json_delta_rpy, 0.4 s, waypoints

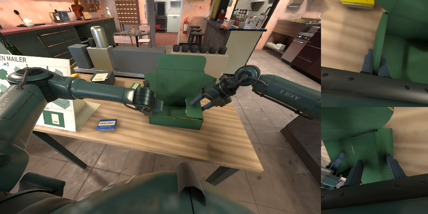R 504 -82 75, 12 53 -84, 13 -85 -51, 53. L 488 131 27, 60 4 -80, 5 -100 -1, 9. Base. Head 11 43. Camera 110 16 409, 72 15 -68, 20 -98 0

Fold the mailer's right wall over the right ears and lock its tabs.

{"right": {"position": {"x": -2.0, "y": 6.5, "z": -10.7}, "rotation": {"roll": -14.8, "pitch": -6.7, "yaw": -2.8}, "grip": 0.45}, "left": {"position": {"x": 0.0, "y": 0.0, "z": -6.0}, "rotation": {"roll": 0.1, "pitch": -0.2, "yaw": 0.0}, "grip": 0.00}}
